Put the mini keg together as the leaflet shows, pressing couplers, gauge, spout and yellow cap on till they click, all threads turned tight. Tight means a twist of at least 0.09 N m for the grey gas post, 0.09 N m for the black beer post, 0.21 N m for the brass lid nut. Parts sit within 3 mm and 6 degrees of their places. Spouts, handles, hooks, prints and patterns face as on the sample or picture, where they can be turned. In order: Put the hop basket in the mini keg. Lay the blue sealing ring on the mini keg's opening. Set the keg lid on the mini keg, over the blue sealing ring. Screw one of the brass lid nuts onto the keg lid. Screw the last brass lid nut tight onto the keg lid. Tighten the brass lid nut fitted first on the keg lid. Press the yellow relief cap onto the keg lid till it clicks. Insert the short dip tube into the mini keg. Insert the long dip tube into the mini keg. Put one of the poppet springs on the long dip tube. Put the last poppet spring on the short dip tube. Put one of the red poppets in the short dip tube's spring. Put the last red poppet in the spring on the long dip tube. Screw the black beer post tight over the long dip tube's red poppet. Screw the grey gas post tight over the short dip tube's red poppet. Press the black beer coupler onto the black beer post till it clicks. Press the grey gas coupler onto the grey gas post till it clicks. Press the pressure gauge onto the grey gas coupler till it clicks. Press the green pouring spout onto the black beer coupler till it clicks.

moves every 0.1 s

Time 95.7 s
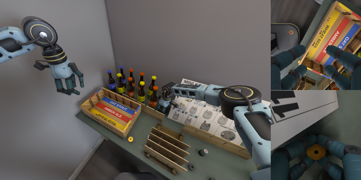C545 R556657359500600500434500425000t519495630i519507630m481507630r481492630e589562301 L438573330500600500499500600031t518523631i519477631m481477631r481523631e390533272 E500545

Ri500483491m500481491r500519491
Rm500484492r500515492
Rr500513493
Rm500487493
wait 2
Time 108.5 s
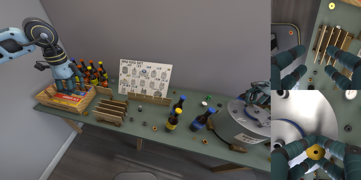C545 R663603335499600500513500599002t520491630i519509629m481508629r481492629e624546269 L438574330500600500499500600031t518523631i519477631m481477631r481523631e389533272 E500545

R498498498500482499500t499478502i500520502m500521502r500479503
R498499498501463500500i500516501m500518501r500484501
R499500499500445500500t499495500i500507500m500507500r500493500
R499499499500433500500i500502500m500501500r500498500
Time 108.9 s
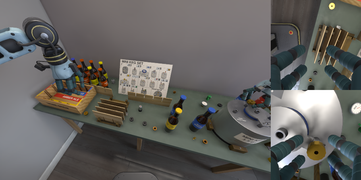C545 R663603335500600500468500595037t519474631i519526631m481527631r481474631e625546268 L438574330500600500499500600031t518523631i519477631m481477631r481523631e389533273 E500545

R499499499500429500500t500501500i500499500e498498502
R499499499500428500500r500501500
R499499499501427500500
R499499499501427500500
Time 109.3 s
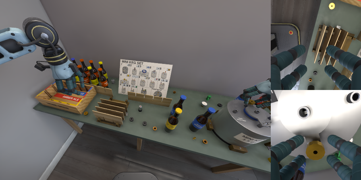C545 R663603335500600500407500538035t519474631i519526631m481526631r481474631e624546269 L439574330500600500499500600031t518523631i519477631m481477631r481523631e389533272 E500545

R499499499500427500500
R499499499500427499500
R499499499500427499500
R499499498501427500500
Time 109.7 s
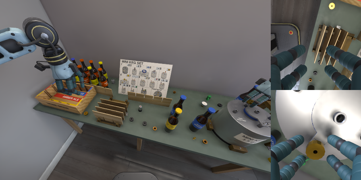C545 R663603335500600500411500455035t519474631i519525631m481526631r481474631e624546269 L438574330500600500499500600031t518523631i519477631m481477631r481523631e389533272 E500545

R499499498500427500500
R499498499501427500500
R499499499500427500500e498498503
R499499499501427500500
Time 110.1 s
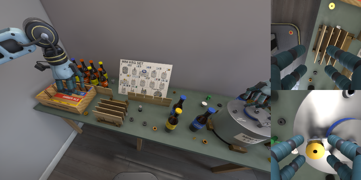C545 R663603335499600500477500403035t519474631i519525631m481526631r481474631e624547269 L438574330500600500499500600031t518523631i519477631m481477631r481523631e389533273 E500545

R499499499501427499500
R499499499501427499500
R499499498500427500500
R499499498500427500500
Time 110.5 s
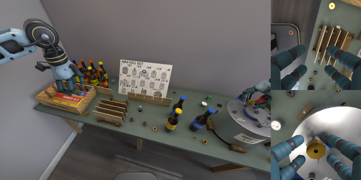C545 R663603335500600500559500419035t519474631i519525631m481526631r481474631e625547268 L438574330500600500499500600031t518523631i519477631m481477631r481523631e389533273 E500545

R499499498500427500500
R499499496501427500500
R500499492500427500500
R503498490500427500500
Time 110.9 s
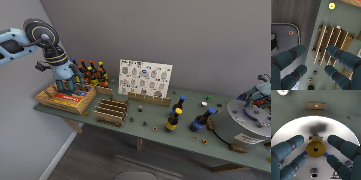C545 R663603334500600500600500492035t519474631i519525631m481526631r481474631e625548267 L438574330500600500499500600031t518523631i519477631m481477631r481523631e389533272 E500545

R505498491500427500500e500498495
R508499494500427500500
R509499497500431500500
R507499499500449500500
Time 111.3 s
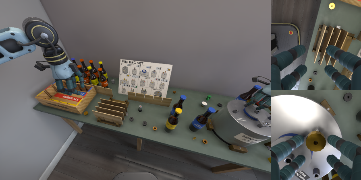C545 R666603332500600500573500568035t519474631i519525631m481526631r481474631e625547267 L438574330500600500499500600031t518523631i519477631m481477631r481523631e389533273 E500545

R503499499500470500500
hold
R499499499
hold
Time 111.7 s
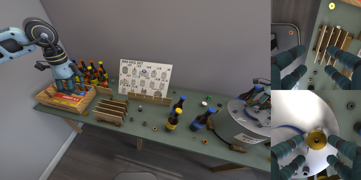C545 R667603332500600500560500580035t519474631i519525631m481526631r481474631e625547268 L438574330500600500499500600031t518523631i519477631m481477631r481523631e389533273 E500545

hold
hold
R500498499
R500498500t500506500i500494500m500494500r500506500
Rt500505500i500496500m500496500r500504500
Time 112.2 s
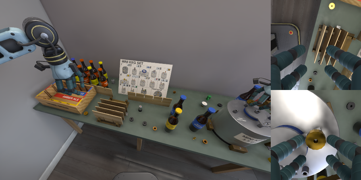C545 R667603333500600500560500580029t519477631i519523631m481523631r481477631e625547268 L438574330500600500499500600031t518523631i519477631m481477631r481523631e389533273 E500545

Rt500505499i500493499m500493499r500507499
Rt500508497i500488496m500488496r500512496
Rt500511496i500484494m500484494r500516494
Ri500486495m500488496r500512496
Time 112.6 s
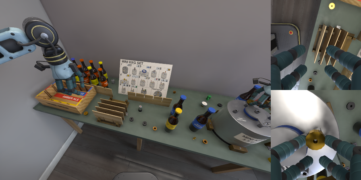C545 R667603333500600500560500580023t519480630i519519630m481510627r481490627e624547269 L438574330500600500499500600031t518523631i519477631m481477631r481523631e389533273 E500545

Rt500511497i500485495m500492498r500508498
R499498499501502500500r500503499
R498498498501509500500m500498500
R496498496500528500500
